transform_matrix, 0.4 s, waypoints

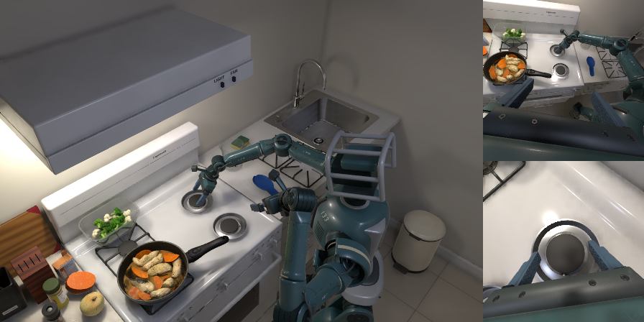R 709 -189 959, 48 26 -84, 48 -88 0, 92. L 300 176 1392, 49 -55 -68, -74 -67 0, 110. Base. Camera 168 1015 2270, 20 -74 -65, -97 -24 -1
right matrix: 0.735 0.481 0.477 0.709 0.406 -0.877 0.259 -0.189 0.543 0.003 -0.840 0.959; gripper: 0.092
left matrix: 0.455 -0.745 0.488 0.300 -0.507 -0.667 -0.546 0.176 0.732 0.001 -0.681 1.392; gripper: 0.110
base: 0.000 0.000 0.000

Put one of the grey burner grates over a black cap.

right matrix: 0.801 0.352 0.484 0.644 0.295 -0.936 0.192 -0.237 0.521 -0.011 -0.854 0.982; gripper: 0.040
left matrix: 0.455 -0.745 0.488 0.300 -0.507 -0.667 -0.545 0.176 0.732 0.001 -0.681 1.392
